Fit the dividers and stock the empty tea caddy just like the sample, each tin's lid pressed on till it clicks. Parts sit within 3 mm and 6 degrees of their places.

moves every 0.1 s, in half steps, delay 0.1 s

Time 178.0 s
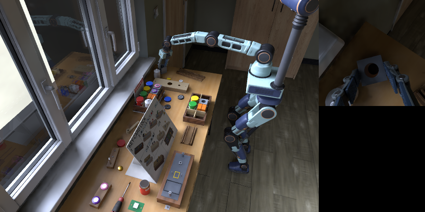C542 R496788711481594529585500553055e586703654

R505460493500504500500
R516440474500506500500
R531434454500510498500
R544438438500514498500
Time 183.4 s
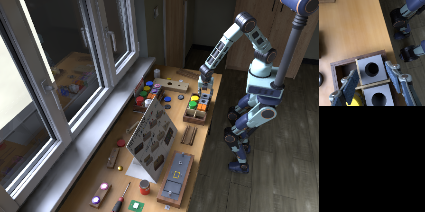C542 R573783600511594531595499470063e614645586

R434450508496474501500
R421466512496466499500
R417484513496464499500
R419496514494464501500
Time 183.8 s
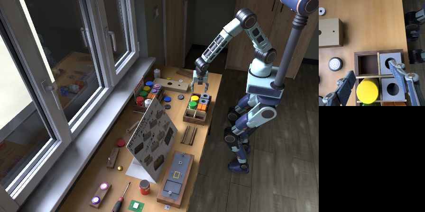C542 R559774602504595530600499490077e615642591

R421500514494462501500
R425502513494462501500
R426504509494462501500
R425506511494462499500
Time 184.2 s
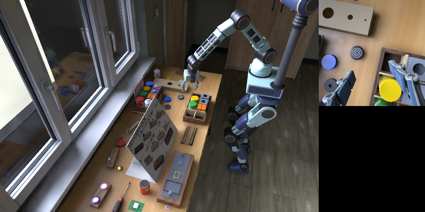C542 R542773605496597526598499519077e609646596

R425508511494464499500
R423510512494464499500
R421512514494464499500
R415518515494464499500
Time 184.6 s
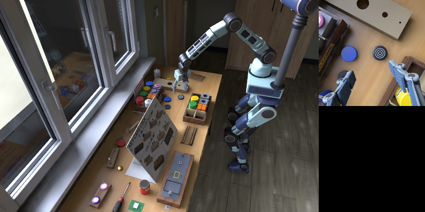C542 R525775608491598520589499546077e600652603

R417526515494466499500
R435532512496474499500
R456534509498482500500
R477522504498490502500
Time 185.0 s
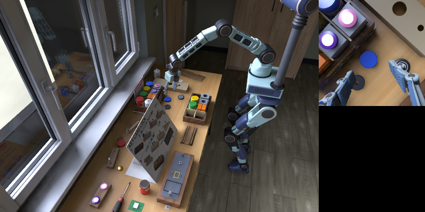C542 R509781611489598514576499564077e590665610

hold
hold
hold
hold
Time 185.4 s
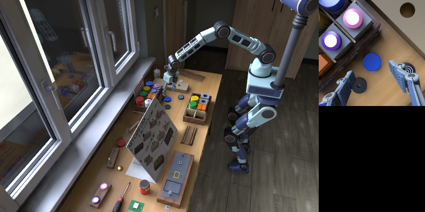C542 R507783611488598513575500567077e588668612

hold
R495546505e483532505
R490588513502500498500e469562507
R492582513e475554506
R495546505e488530502
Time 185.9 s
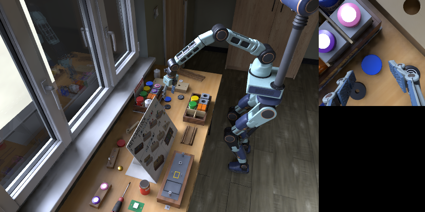C542 R506792612489598514575499567077e585674613

R497522504e494516499
R497518504
R498510502
hold
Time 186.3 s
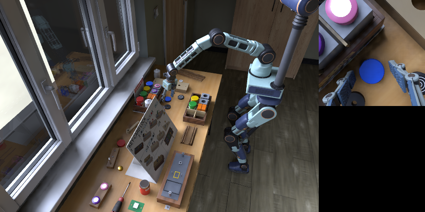C542 R505800614489598514575499567077e583680613

hold
R500500500500500500460
R500500500500500500460
R500500500500500500460
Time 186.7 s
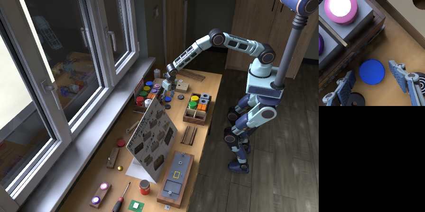C542 R505800614489598514575499567076e583680613

R500500500500500500460
R500500500500500500460
R500500500500500500490
R500500500500500500490
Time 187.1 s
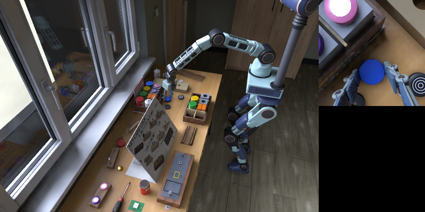C542 R505800614489598514575499567054e583680613

R500500500500500500490
R500490498500498500500
R500472498500494500500
R496452489500488500500
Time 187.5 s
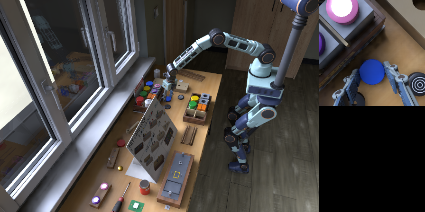C542 R505799613488598514574499567054e583679613

R490438474498478500500
R486438461500472500500
R485444453500468500500
R484454447500466498500
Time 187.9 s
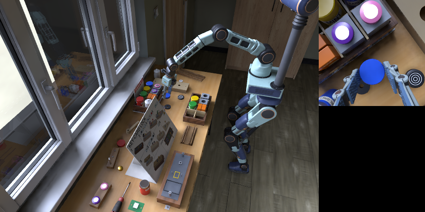C542 R503786607486598511561500579054e586673613

R480460446500466498500
R480464444500466500500
R482468447498466500500
R483468443498466500500
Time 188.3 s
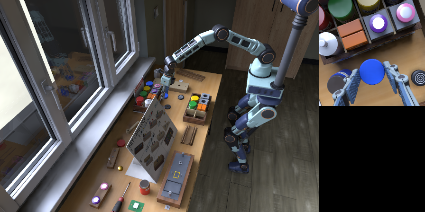C542 R499777595484598507538499593054e587672611

R481470442500466500500
R478472436500466500500
R476476432500468500500
R478488436500472500500
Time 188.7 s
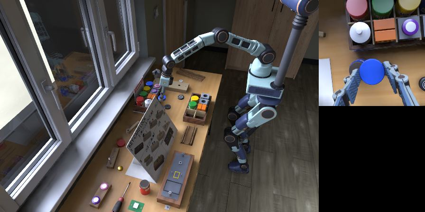C542 R494770582483599503512499599054e585675607

R485508451500480500500
R490516472500488500500
R496510489
R498502498498498502500
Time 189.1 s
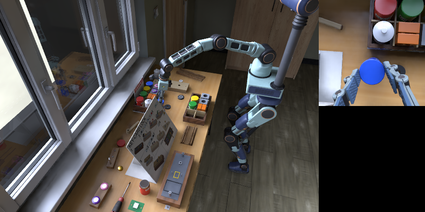C542 R491771572483599501499499600054e583682601

hold
hold
R508530499502500500500
R514556500
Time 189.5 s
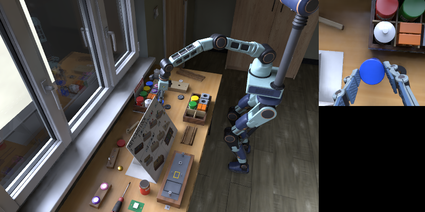C542 R491772572482598500498500600054e583682602

R510554502502500502500
R504532503
R502520500
R500520500
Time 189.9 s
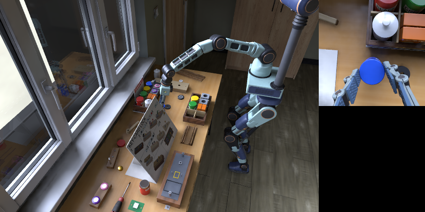C542 R493782573481598501498498600054e583683602

R500514500
R500506500500500500510
R500502500500500500508
hold
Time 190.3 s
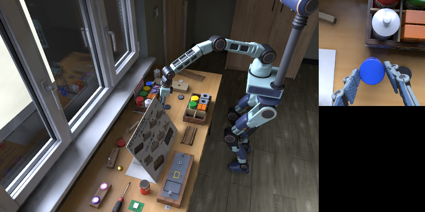C542 R493784573482598501499498600061e582685602

hold
R498496500
R492484501498500498500
R486472500
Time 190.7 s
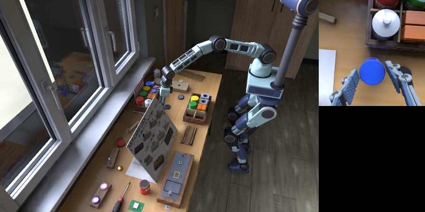C542 R493784573482598501498499600062e582685602

R490478500
hold
hold
R500502502498500500472
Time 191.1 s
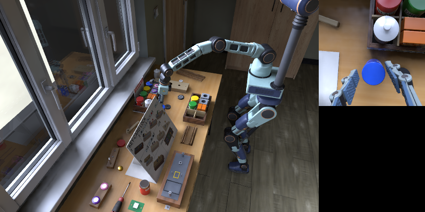C542 R491780572483598500498499600062e582686601

hold
hold
hold
hold
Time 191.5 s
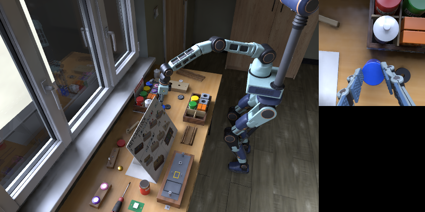C542 R491780573483599500498500600035e582686602

hold
hold
R498508500
R498516500
R498520500
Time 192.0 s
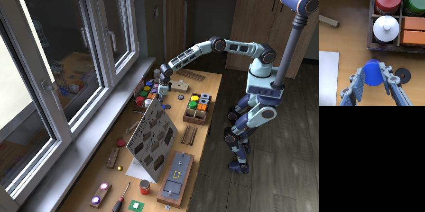C542 R491781573483599500498500600034e581687602

R500524500
R500528500
R498532500
R500534500
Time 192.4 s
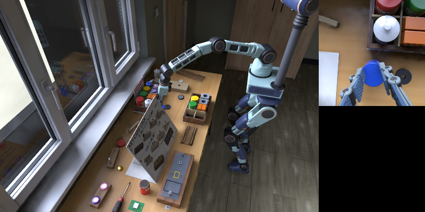C542 R490781573482598499498500600034e581688602

R500530500
R500512500
R500496500
R502490500
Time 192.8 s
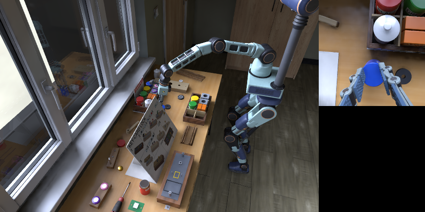C542 R491782573483599500498500600034e581688602

R500490500502500502538
R500494500
R500500498500500500500
hold
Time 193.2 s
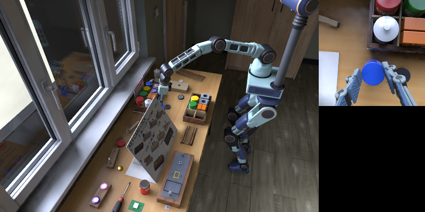C542 R491780573482598500498499600054e582686601

hold
hold
R502502500
R508512501
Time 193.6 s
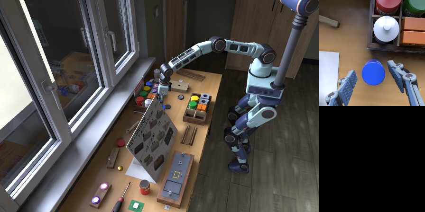C542 R491780572482598500498500600072e582686601

R514522500
R512520500
R504510501
hold
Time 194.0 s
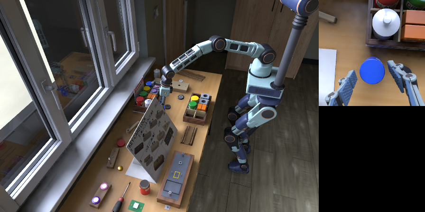C542 R493784573482598500498500600072e582685602

hold
R500500498500500500460
R500500498500500500460
R500500500500500500460
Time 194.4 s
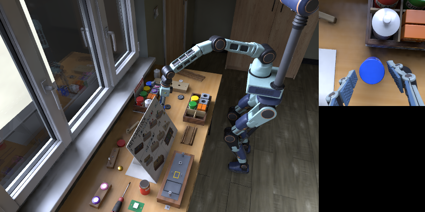C542 R493784573482598500499500600066e582685602

R500500500500500500460
R500500500500500500490
R500500500500500500490
R500496500500500500490
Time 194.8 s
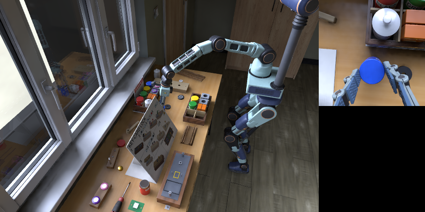C542 R493784573482598500499500600054e582685602

R500490500
R500480500
R500472500e503488509
R500474500
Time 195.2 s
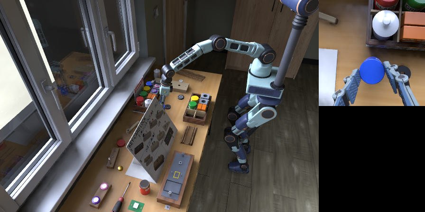C542 R493781573482598500498500600054e582684602

hold
hold
R500500500
hold
R504488503500498500500
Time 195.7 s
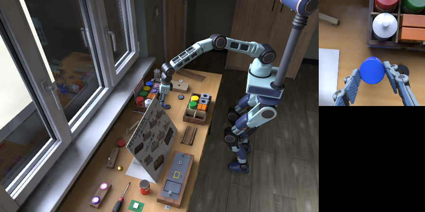C542 R493779572482598500499500600054e583682603

R509470506500492500500
R524454514500482500500
R547448526500474498500
R563450534498468498500
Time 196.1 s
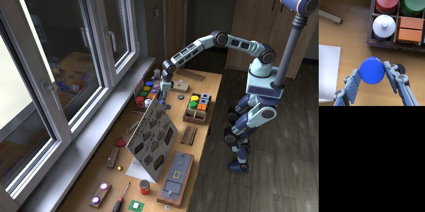C542 R496773574482598499492499600054e585676606

R569458535498464498500
R567468535500462498500
R563476534500462498500
R563480534500462498500
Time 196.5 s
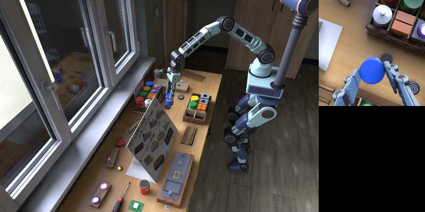C542 R510764582483598494466499594054e595659618

R561482534500464498500
R560482532500464498500
R562484532500464498500
R562484532498464498500
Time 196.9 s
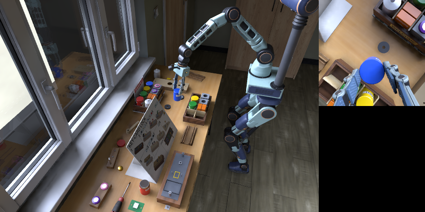C542 R524760589485598490441499580054e604649628

R563486534498462498500
R565488537500462498500
R569488537500462498500e548478544
R573490538500464498500e552478543
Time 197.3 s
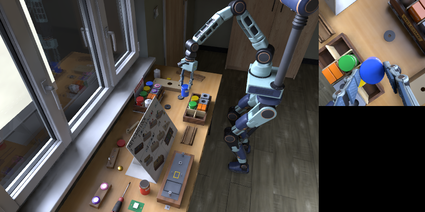C542 R538757597489598486420499560054e614643637

R580494545500464500500
R573504540500470500500
R554518529500478498500
R530522517500486498500
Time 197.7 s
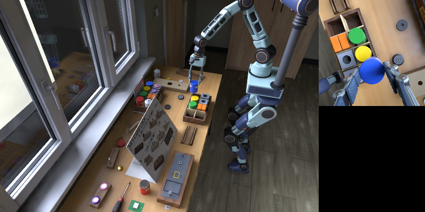C542 R555756606492598484407498538054e626638644

R511512506
hold
R500498500500500498500
hold
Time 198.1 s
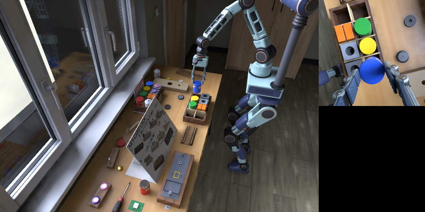C542 R559759608493598484405499532054e628638646

R500500500
hold
R502512500
R502532502500498502500
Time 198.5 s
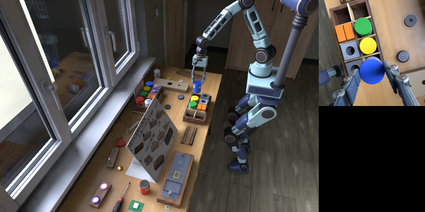C542 R559759608494599484405500532054e627638646

R502544502
R500540502
R500536500500500500500
R502538500
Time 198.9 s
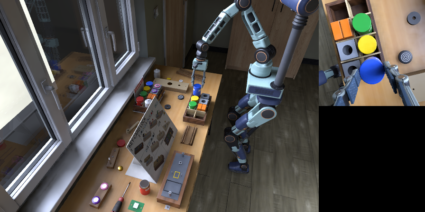C542 R559767608494598483405499531054e623641648

R500540500
R500542502
R500540500
R500532500
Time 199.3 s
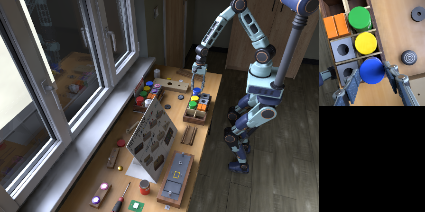C542 R559776608494598483405499531054e617645648

R502522500
R502516500
R500508500
hold
